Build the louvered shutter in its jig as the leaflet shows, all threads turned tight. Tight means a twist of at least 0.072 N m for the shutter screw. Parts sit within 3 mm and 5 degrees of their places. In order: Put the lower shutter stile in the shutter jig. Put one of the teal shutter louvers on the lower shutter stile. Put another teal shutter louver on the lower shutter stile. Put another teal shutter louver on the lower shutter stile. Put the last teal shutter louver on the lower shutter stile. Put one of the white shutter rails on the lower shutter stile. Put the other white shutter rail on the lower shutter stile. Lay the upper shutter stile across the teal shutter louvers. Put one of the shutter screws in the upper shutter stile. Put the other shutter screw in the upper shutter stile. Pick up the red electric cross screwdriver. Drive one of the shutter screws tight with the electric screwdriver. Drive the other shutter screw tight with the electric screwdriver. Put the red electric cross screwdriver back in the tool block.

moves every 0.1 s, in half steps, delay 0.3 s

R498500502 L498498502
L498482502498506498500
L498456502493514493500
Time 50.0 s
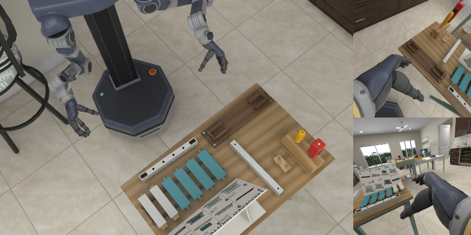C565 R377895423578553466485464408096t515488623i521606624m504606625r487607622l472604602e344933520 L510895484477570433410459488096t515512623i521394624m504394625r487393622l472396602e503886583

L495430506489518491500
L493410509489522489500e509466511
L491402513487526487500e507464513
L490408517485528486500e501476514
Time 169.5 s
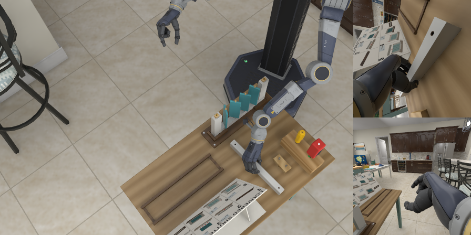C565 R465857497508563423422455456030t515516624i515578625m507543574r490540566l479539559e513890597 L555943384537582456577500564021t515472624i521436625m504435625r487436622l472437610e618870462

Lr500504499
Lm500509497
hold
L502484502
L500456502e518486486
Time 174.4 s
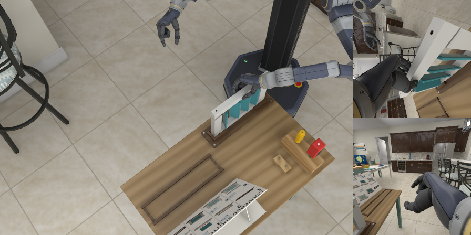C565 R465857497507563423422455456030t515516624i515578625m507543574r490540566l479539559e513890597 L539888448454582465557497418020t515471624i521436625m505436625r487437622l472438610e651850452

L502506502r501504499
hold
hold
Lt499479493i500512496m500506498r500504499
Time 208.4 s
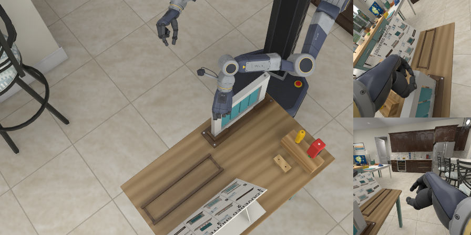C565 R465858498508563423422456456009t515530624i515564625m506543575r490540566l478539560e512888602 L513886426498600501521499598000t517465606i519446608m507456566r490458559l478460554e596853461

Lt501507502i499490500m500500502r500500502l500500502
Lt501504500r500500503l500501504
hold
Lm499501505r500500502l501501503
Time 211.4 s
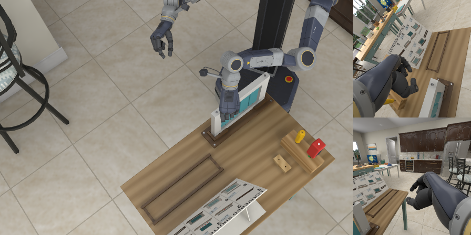C565 R461858480520563425430456444009t515530624i515564625m506543575r490540566l478539560e493888592 L520870417498600501505499600010t518471606i518435608m507456574r490460566l478461560e594845462

B519450573
B517453569
B515457563
B513463554
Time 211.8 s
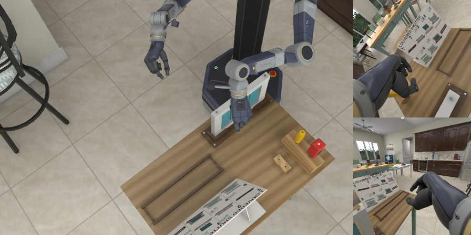C565 R460858455536563431444456430009t515530624i515564625m506544575r490540566l478539560e467888572 L531870407498600500483499599010t518471606i518435608m507456574r490460566l478461560e594845467

B510470544
B507478532
B504487519
B502495507
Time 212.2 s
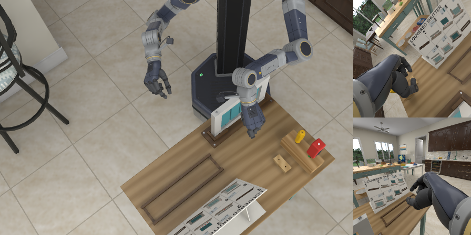C565 R463858434548563439458456421009t515530624i515564625m506543575r490540566l478539560e448888549 L542870400498600500465499594010t518471606i518435608m507456574r490460566l478461560e593845471

hold
hold
hold
hold
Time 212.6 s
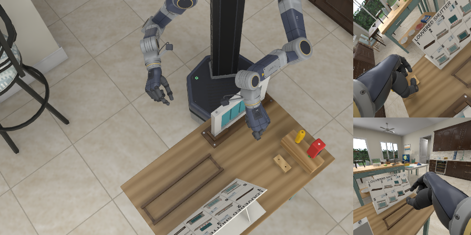C565 R465858429551563442462456419009t515530624i515564625m506543575r490540566l478539560e443888541 L545870398498600500461499592010t518471606i518435608m507456574r490460566l478461560e593845472

hold
hold
hold
hold
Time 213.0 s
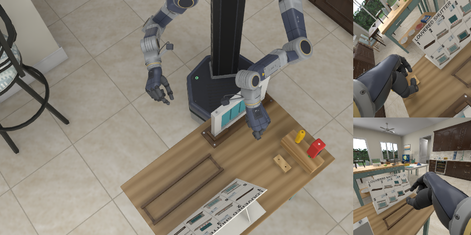C565 R465858429551563441461456419009t515530624i515564625m506543575r490540566l478539560e443888541 L545870398498600500461499592010t518471606i518435608m507456574r490460566l478461560e592845472

Lt500501502i499498503m500501501
Lt501509511i499488512m499499515r500502507l500500502
Lt501524518i500472517m498481539r499495532l502503517
Lt498536514i502465511m498457547r497465553l499485542
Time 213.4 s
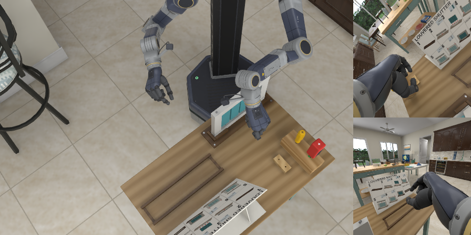C565 R465858429551563441461456419009t515530624i515564625m506543575r490540566l478539560e443888541 L545870398498600500461499592010t518471606i518435608m507456574r490460566l478461560e592845472

Lt498531506i504476504m499447533r497439546l494450544
Lt498518499m500460512r497444523l492437525
Lt499507498i502495499m500478500r501465502l494453502
Lt499503499m500488500r501486498l499479494
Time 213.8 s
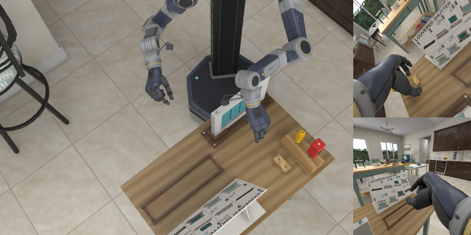C565 R465858429551563441461456419009t515530624i515564625m506543575r490540566l478539560e443888541 L545870398498600500461499592069t517500625i518402625m504429620r488444612l479458592e592845472

Lr501493498l500492496
Ll500495497
hold
Lt500495502i500502501m500502500r500502500l500501501
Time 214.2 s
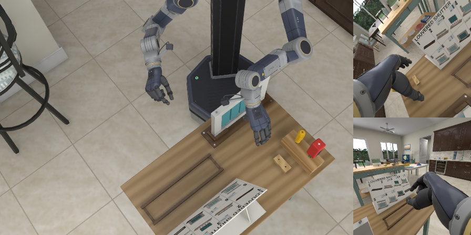C565 R465858429551563441461456419009t515530624i515564625m506543575r490540566l478539560e443888541 L545870398498600500461499592096t515512623i521394624m504396625r487395622l472399604e592845472

L516498504495498508500t500484502i500510502m500510500r500511500l500507504
L536498506488496519500t500484501i500511501m500512500r500513500l500510505
L564498507483496528500t500489500i500513500m500511500r500513500
L586498509483496530500t500495500i500509500m500510500r500506500l500503501
L596498510483496530500i500504500m500505500r500506500l500504501
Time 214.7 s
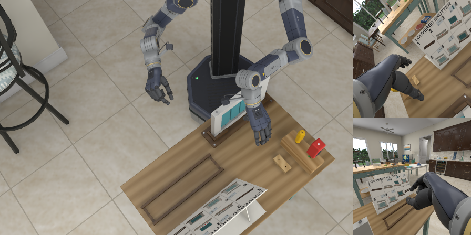C565 R465858429551563441461456419009t515530624i515564625m506543575r490540566l478539560e443888541 L546870399496600499460500592096t515508624i521398625m504397626r488397621l472399604e594846473

L597498510483496530500t500499498i501503500m500504500e578558560
L597500510483496530500t500499500i500505500m500503500l500501500e570554565
L596504510483494528500t500502500i500499500m500501500e553556570
L592508509483494528500t500495500i500502500m500501500e537558572
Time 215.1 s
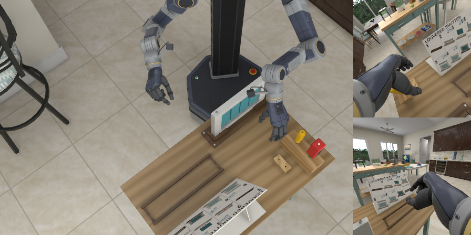C565 R465858429551563441462456419009t515530624i515564625m506544575r490540566l478539560e443888541 L562870399475596485457502590070t515496625i520411626m504411626r488410621l473409609e612859482

L590512509483496530500t501484499i500506500m500504499e527554573
L586516509483496530500t500501500i500499500m499500500l499496499
L583518511483496530500t500503500i500498500m499500500l499497499
L580522508483496530500t499508500i500496500m500498501l499497499
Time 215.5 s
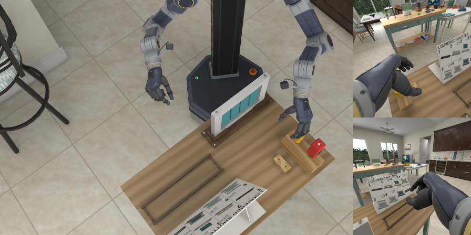C565 R465858429551563441462456419009t515530624i515564625m506543575r490540566l478539560e443888541 L582870401455585472453504588068t515495625i521413626m504412626r488412621l473414610e624871497

L578528508483494530500m500499500
L574534506483494530500
L572538505483494528500
L568544503483496528500
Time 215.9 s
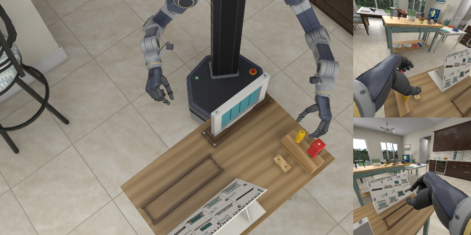C565 R465858429551563441462456419009t515530624i515564625m506543575r490540566l478539560e443888541 L600874402438568460450504586065t515493625i521413626m504413625r488412621l472411609e626882512

L564550503483496530500
L554554500483494530500
L545558497483494530500
L525552491483494528500
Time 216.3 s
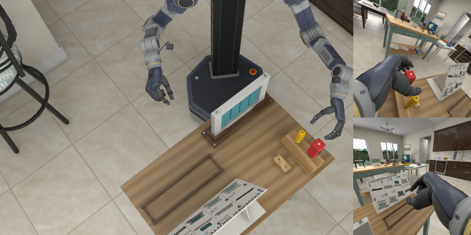C565 R465858429551563441462456419009t515530624i515564625m506544575r490540566l478539560e443888541 L615881402427546450446504584066t515494625i521413626m504413625r488412621l472411609e622888521

L503544486485496527500
L495528489490496519500
L496510496495498510500
hold
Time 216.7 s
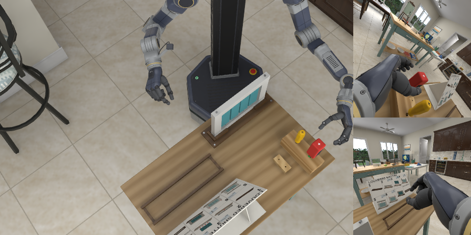C565 R465858429551563441462456419009t515530624i515564625m506543575r490540566l478539560e443888541 L625893400421522443442501581066t515494625i521413626m504413625r488412621l472411609e618891522

hold
hold
hold
L483506490
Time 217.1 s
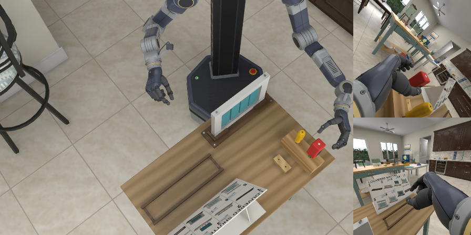C565 R465858429551563441462456419009t515530624i515564625m506544575r490540566l478539560e443888541 L624896399420511441441500580066t515494625i521413626m504413625r488412621l472411609e616891520

L466514480500498498500
L460514476e493498487
L466510478
L470506481
L472504481
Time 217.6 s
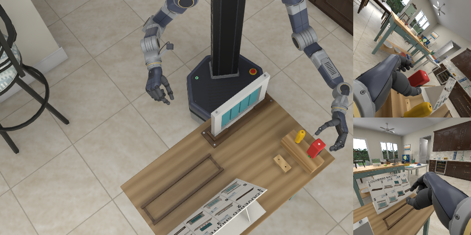C565 R465858429551563441462456419009t515530624i515564625m506543575r490540566l478539560e443888541 L621898396421512441440500580066t515494625i521413626m504413625r488412621l472411609e614891519

L474502481
L474502481
L472502481
L474502483
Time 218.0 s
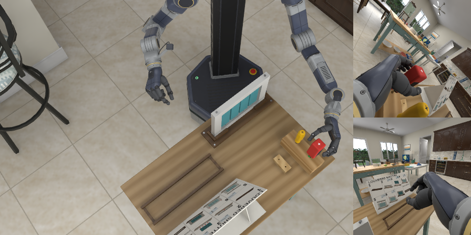C565 R465858429551563441462456419009t515530624i515564625m506543575r490540566l478539560e443888541 L613900391421512440440500580066t515494625i521413626m504413625r488412621l472411609e613890516

L474502483
L474502483
L485500490
hold
